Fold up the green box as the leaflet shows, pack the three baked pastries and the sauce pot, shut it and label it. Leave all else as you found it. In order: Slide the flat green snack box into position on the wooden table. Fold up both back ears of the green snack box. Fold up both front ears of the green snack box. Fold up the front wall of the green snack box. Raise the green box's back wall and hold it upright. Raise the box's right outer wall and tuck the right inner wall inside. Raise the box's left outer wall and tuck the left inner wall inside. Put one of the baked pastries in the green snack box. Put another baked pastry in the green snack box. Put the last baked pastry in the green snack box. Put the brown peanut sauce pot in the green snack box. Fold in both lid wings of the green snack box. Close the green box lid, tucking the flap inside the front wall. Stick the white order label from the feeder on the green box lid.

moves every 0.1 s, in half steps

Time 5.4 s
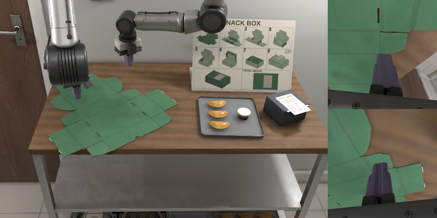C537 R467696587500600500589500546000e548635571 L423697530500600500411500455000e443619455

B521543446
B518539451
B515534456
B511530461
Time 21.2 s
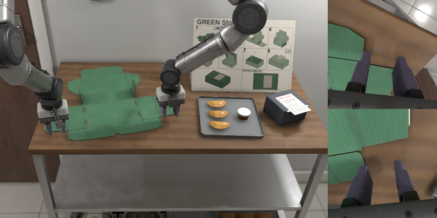C537 R510717528499600500597501525036e568612520 L411717503500600500403500475036e403606452

R500536498 L500536498
R502532500 L500532498500502500500
R500526498 L498526498
R502518498 L500518498
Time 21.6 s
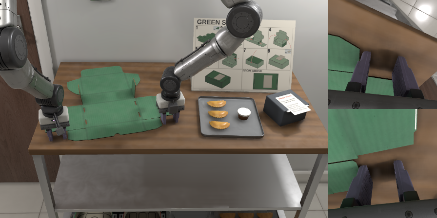C537 R511723528499600500597501525036e564615520 L411723503500600500403500475036e404610456

R498512500 L502510500
R490504499 L510504501
R481502496 L517502504
R483496496500500500500 L519496504
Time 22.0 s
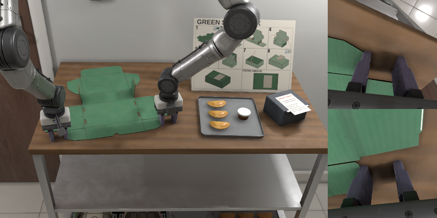C537 R509724528500600500597500525034e562616519 L412724503499600500403499476034e405610457

R492488497 L512488503
R490476497 L512478503
R485468495 L514470503
R481466494 L519466504
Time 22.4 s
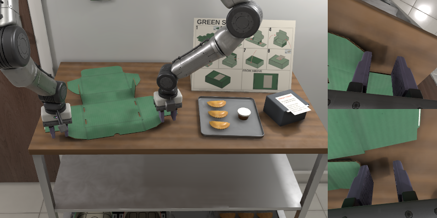C537 R508719527501600500597499525034e564615518 L413719503499600500403499475034e406608455

R481470494 L519468504
R498486498 L502488500
R517508504 L483510496
R523526506e504504518 L477526494
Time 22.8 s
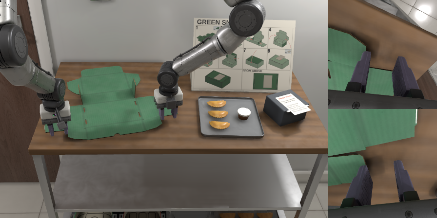C537 R509718528500600500597500525036e566613518 L412718503500600500403500475036e405607453

R517534504 L484532498
R506530501 L494530501
R498522498 L500522500
R490510497 L510512501
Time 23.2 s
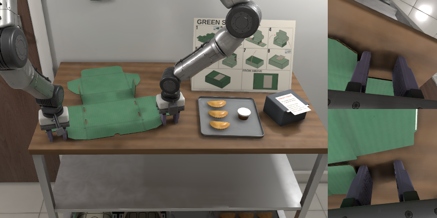C537 R510724528500600500597500525036e563615520 L411723503500600500403500475036e404610456

R484502498 L517502504
R485488495 L516488502
R485476495 L514474503
R479462494 L521464504
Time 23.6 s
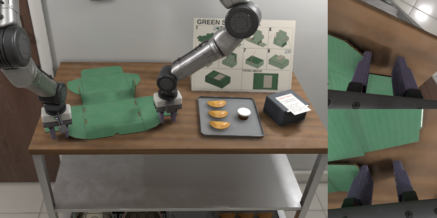C537 R508720527501600500597499524034e563615519 L414720503499600500403499475034e406609455

R471456491 L531458507
R459456488 L543458510
R446462485 L554462513
R432474483e468514483 L568476517
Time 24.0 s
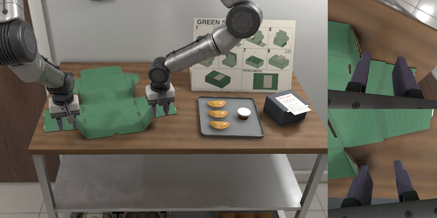C537 R499712525500600500597500525036e563613515 L422712505500600500403500475036e411604452

R430488481e456522484 L570490519
R434502485 L566500517
R442514484 L558512514e536510520
R453526489 L545526511
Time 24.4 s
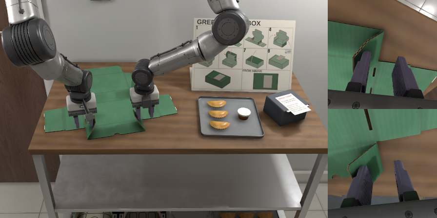C537 R486713522500600500597500525036e553618512 L436713509500600500403500475036e422605455

R465536492 L533536511
R477540494 L525540505
R488538497 L512538503
R494526499 L506526501
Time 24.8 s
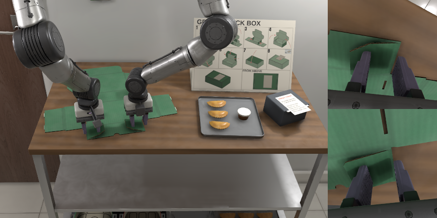C537 R482721521500600500597500525036e545622512 L440721510500600500403500475036e425609461

L500510500
R508492501 L492492497
R521476504 L481476496
R537456508 L467456491
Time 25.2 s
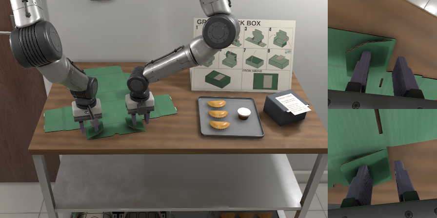C537 R483719521500600500597500525036e546621512 L438719510500600500403500475036e424609460

R547440511e567468503 L455440489
R554434515e575462508 L446434485
R554438515 L444438486
R543452512 L455452489
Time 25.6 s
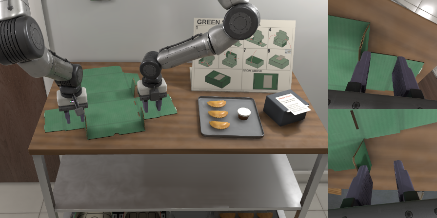C537 R495704524500600500597500525036e561614513 L426704506500600500403500476036e417601450

R529470507 L471470493
R515486505 L486486497
hold
hold
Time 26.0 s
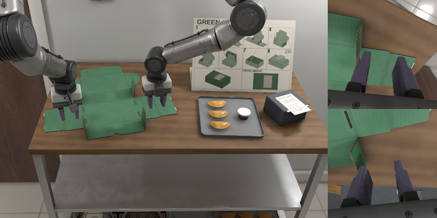C537 R498702525500600500597500525036e565611514 L424702506500600500403500475036e414599448

hold
R493500491500490500540 L497500510500510502540
R481500476500478500540 L492500521502522504540
R465498453500460500540 L484500540505540508540
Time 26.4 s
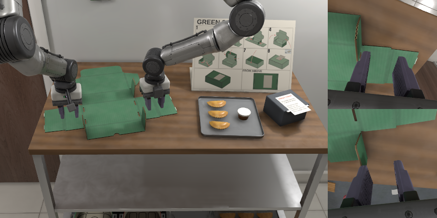C537 R495702521500600500593500535037e564612513 L423702509498600501401498486042e412600448

R451498433500444500540 L479500552507558511540
R441498420500430500540 L475500565507572513540
R433498414500424500537e452530499 L473500571509578513533
R429502417500422500500e440536502 L473498573510578515500
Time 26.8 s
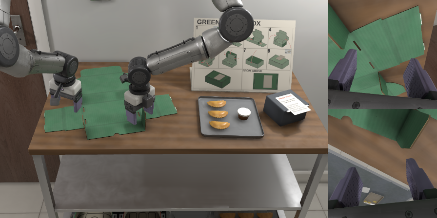C537 R482701504500600500563500577073e556616512 L418702523491599511408488538078e398608455

R424510425500422500500 L475498573510578515500
R415520438498424500500 L478504577510578515500
R409530453498426500500 L480510580507574513500
R414534467500434500500 L484520582507566511500
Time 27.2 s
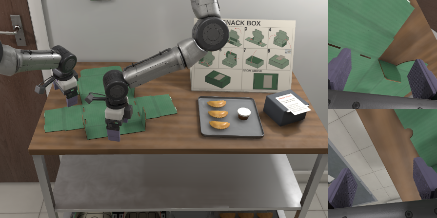C537 R464706492500600500512500599088e538625513 L413703539490597523445475580088e382617467

R423532472500442500500 L490526581507558509500
R437526476498452500500 L497528571505546508500
R452522483498464500500 L500526556505532506500
R469514489498476500500 L502520538502520504500
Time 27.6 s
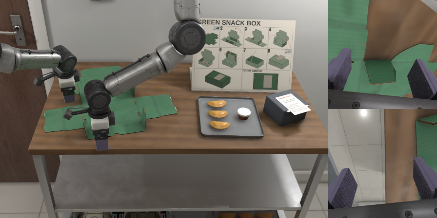C537 R452712487500600500480500598088e521629515 L412709553492595529473470591088e375624481

R479508492500486500500 L502512522500512502500
R492504497500494500500 L501504510
hold
hold
